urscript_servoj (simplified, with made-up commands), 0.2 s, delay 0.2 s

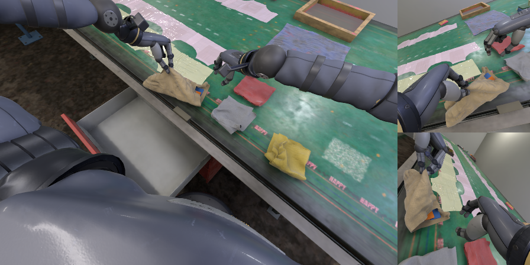R joints 85 17 -96 95 49 -42 56, 555 119 928, 11 24 -96, 72 65 24, 34, tips 15 23 124, 24 71 126, 7 71 126, -10 40 66, -22 39 60. L joints -36 115 19 111 114 -27 16, 502 295 952, -11 -32 -94, -97 22 4, 0, tips 15 -38 125, 25 -47 125, 8 -50 127, -10 -43 56, -22 -42 51. Torso joints 654. Base. Head 22 62. Camera 110 24 1347, 43 18 -88, 38 -93 0
right: servoj([1.4901, 0.3032, -1.6698, 1.6663, 0.8600, -0.7329, 0.9690])
right: rq_move(166)
right: set_thumb([0.015, 0.023, 0.124])
right: set_index([0.024, 0.071, 0.126])
right: set_middle([0.007, 0.071, 0.126])
right: set_ring([-0.010, 0.040, 0.066])
right: set_little([-0.022, 0.039, 0.060])
left: servoj([-0.6313, 2.0047, 0.3340, 1.9459, 1.9812, -0.4634, 0.2874])
left: rq_move(255)
left: set_thumb([0.015, -0.038, 0.125])
left: set_index([0.025, -0.047, 0.125])
left: set_middle([0.008, -0.050, 0.127])
left: set_ring([-0.010, -0.043, 0.056])
left: set_little([-0.022, -0.042, 0.051])
set_torso([0.654])
set_base([0.000, 0.000, 0.0000])
set_head([0.3860, 1.0827])

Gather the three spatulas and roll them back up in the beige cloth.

right: servoj([1.4702, 0.1256, -1.6646, 1.4756, 0.9414, -0.8440, 1.0112])
right: set_thumb([0.015, 0.022, 0.125])
right: set_middle([0.007, 0.071, 0.125])
right: set_little([-0.021, 0.039, 0.059])
left: rq_move(254)
left: set_thumb([0.018, -0.062, 0.116])
left: set_index([0.020, -0.038, 0.121])
left: set_middle([0.005, -0.037, 0.120])
left: set_ring([-0.010, -0.042, 0.056])
left: set_little([-0.021, -0.042, 0.051])
